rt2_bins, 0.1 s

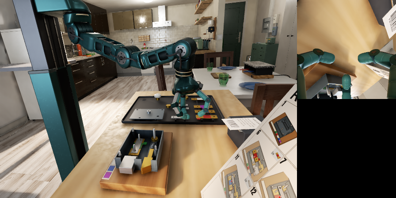R 565 -395 884, 10 -49 -86, 15 -85 50, 49, tips 0 -33 137, 28 16 137, -28 16 137. Base. Camera 440 -939 1154, -4 94 -33, 100 1 -7

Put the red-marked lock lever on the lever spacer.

0 135 133 127 125 134 155 170 128 128 128 128 128 128 128 128 128 128 128 128
